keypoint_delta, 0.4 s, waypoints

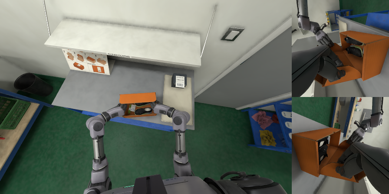R 68 675 223, -23 47 85, -96 0 -27, 0, tips 15 38 123, 21 52 125, 5 52 124, -12 59 121, -31 60 109. L -168 674 208, 11 48 87, -99 0 13, 0, tips 15 -36 124, 21 -50 125, 5 -49 124, -12 -58 121, -29 -53 109. Base. Head -8 69. Camera 833, 0 93 36, 100 0 0

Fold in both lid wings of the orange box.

R496555470508456520507456522t501510496i499493497m500499500r500500500l500501500 L508556470490456519490455521t501490497i499507497m500501499r500501500l500499500 B500500500
